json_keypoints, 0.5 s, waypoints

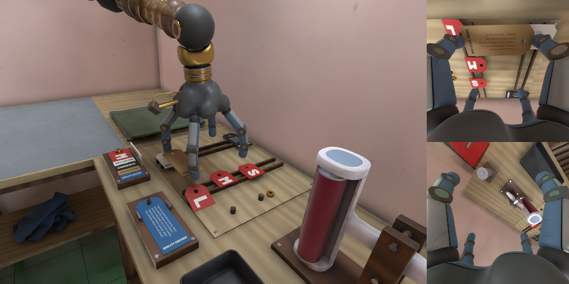R 645 -424 316, 0 0 -100, 0 100 0, 195, tips 0 -110 179, 109 0 179, 0 109 179, -109 0 179. L 556 83 68, 11 1 -99, -76 65 -8, 176, tips 0 101 179, 98 -1 179, 0 -95 179, -94 0 180. Camera 304 -397 365, 44 77 -45, 87 -48 3
{"right": {"points": [645.6, -424.4, 436.4, 645.3, -532.1, 316.4, 645.3, -316.7, 316.3], "thumb": [0.0, -109.6, 178.9], "index": [109.4, 0.0, 179.0], "middle": [0.0, 109.4, 179.0], "ring": [-109.4, 0.0, 179.0]}, "left": {"points": [542.8, 81.5, 187.7, 481.7, 146.4, 61.1, 630.0, 19.0, 75.8], "thumb": [0.0, 100.8, 178.8], "index": [98.1, -0.6, 179.1], "middle": [0.0, -94.9, 179.5], "ring": [-94.3, 0.2, 179.8]}}

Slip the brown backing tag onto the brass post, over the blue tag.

{"right": {"points": [645.2, -424.1, 436.7, 645.0, -531.9, 316.9, 645.0, -316.5, 316.6]}, "left": {"points": [473.9, -2.4, 186.3, 413.2, 61.1, 59.5, 559.8, -64.8, 74.4], "thumb": [0.0, 98.5, 179.3], "index": [94.5, 2.0, 179.9], "middle": [0.0, -94.7, 180.3], "ring": [-94.3, 0.2, 180.1]}}
